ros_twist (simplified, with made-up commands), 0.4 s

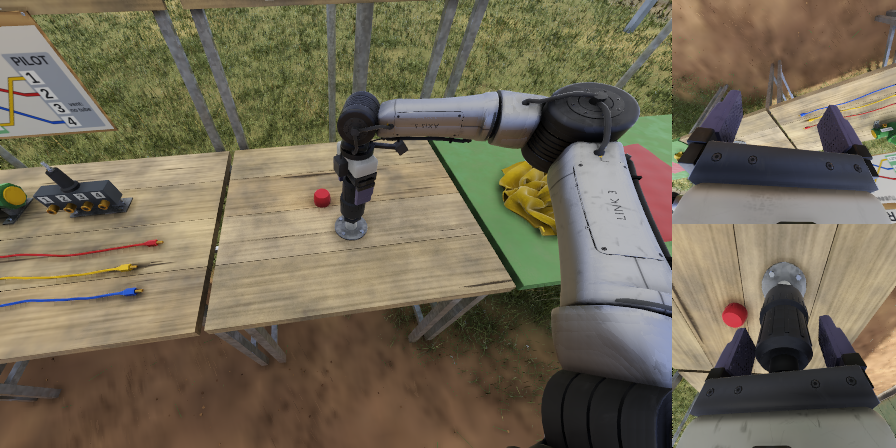R 532 -358 164, 0 0 -100, -97 25 0, 78. L 380 441 385, 5 -2 -100, 90 43 4, 94. Base. Head -39 53. Camera 218 -47 589, 47 -38 -79, -63 -78 0

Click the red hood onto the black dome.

right_twist: {linear: {x: 0.000, y: 0.000, z: 0.049}, angular: {x: 0.01, y: -0.01, z: 0.03}}
right_gripper: {position: 0.078}
left_twist: {linear: {x: 0.000, y: 0.000, z: 0.000}, angular: {x: 0.00, y: 0.00, z: 0.00}}
left_gripper: {position: 0.094}
cmd_vel: {linear: {x: 0.000, y: 0.000}, angular: {z: 0.000}}
head: {pan: 0.00, tilt: 0.00}
